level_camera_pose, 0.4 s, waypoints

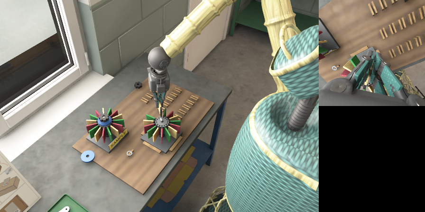R -2 887 868, -2 100 0, 98 2 19, 6. Camera 1046, 0 73 69, 100 0 0
R499722467498600500598502519006

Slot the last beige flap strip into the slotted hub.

R499724467498600500598502519000
